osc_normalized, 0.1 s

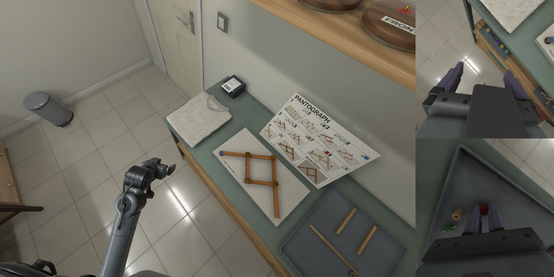R 43 -596 29, 0 0 -100, -9 100 0, 19. L 369 261 157, 47 2 -88, 1 -100 -2, 94. Base. Camera 220 14 860, 42 10 -90, 23 -97 0

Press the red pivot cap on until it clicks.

[0.011, 0.009, 0.114, 0.000, 0.000, 0.000, 0.99, 0.000, 0.000, 0.000, 0.000, 0.000, 0.000, -1.00, 0.000, 0.000, 0.000]
